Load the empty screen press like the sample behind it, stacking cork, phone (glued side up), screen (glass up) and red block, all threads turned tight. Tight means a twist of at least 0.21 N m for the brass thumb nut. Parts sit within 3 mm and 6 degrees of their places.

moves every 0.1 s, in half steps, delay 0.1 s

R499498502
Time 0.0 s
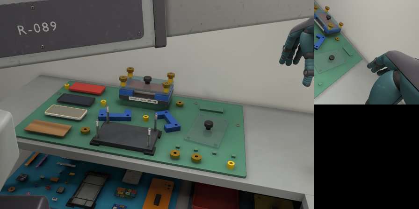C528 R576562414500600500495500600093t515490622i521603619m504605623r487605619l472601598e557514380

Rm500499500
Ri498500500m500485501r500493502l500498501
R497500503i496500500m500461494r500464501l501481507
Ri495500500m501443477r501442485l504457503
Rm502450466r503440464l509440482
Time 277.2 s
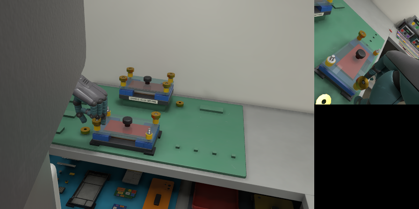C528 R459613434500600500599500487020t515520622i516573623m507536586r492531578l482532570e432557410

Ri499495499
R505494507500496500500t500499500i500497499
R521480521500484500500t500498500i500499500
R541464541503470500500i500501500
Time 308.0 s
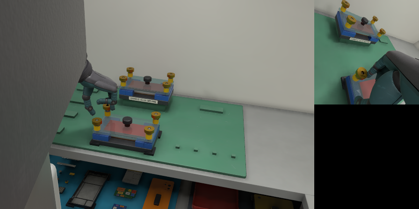C528 R461613448500600500584500554024t515520622i514581623m506537586r491531578l482532570e439556406

R472502508i502491500
R476502519i502492500
R480502530
R491502532
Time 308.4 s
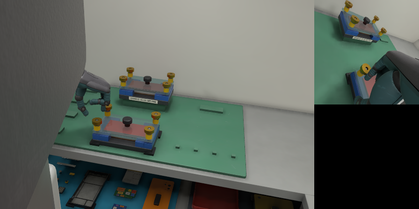C528 R456613448500600500585500553018t515520622i515571623m506537586r491531578l482532570e435556406

R502500528i500503500
R512500523i500504500
R517500520i499508500
R524500512i499511501
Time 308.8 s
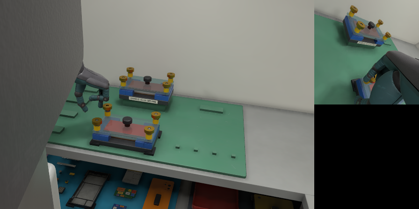C528 R456613454500600500584500554016t515520622i516566622m506537586r491531578l482532570e435557412

R529500504i498513501
R528500492i498512500
R523500483i497509500
R515500479
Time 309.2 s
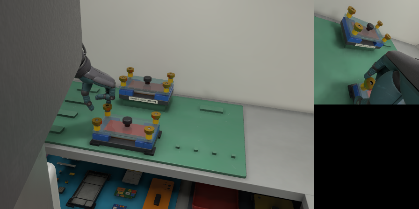C528 R460613455500600500584500554022t515520622i516578623m506537586r491531578l482532570e439556413

R510500477i498499500
R503502479i499497500
R494502479i500495500
R486502483i500494500
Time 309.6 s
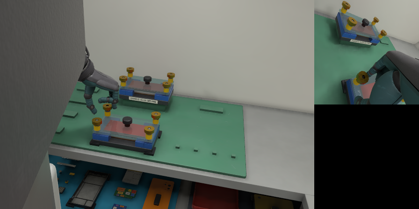C528 R462613450500600500584500554024t515520622i514582623m506537586r491531578l482532570e441556408

R479500487i501493500
R476500498i501491500
R472502508i502491500
R476502519i502492499
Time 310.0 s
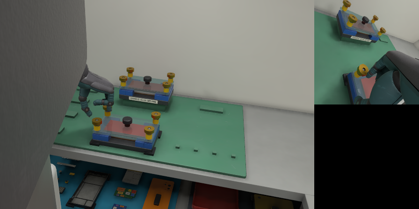C528 R460613447500600500584500554023t515520622i513580623m506537587r491531578l482532570e438556405

R478502531
R490502533i501499500
R502500528i500503501
R512500523i500504501
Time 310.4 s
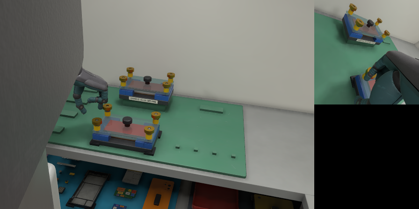C528 R455613452500600500584500554018t515520622i516570622m506537586r491531578l482532570e434557410

R520500520i499507501
R525500514i499510501
R529502504i498512500
R526502491i498511500
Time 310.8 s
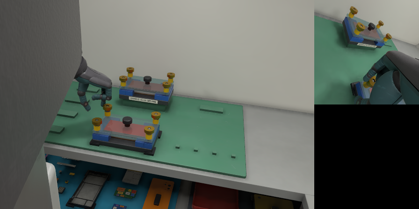C528 R458613456500600500584500554018t515520622i517569623m506537586r491531578l482532570e437557413

R523500483i497509500
R512500486
Ri498499500
Ri499497500
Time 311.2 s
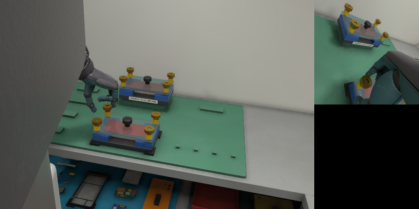C528 R462613454500600500584500554024t515520622i514582623m506537586r491531578l482532570e440557411

R502500501i500495500
Ri500494500
Ri501493499
Ri501493499
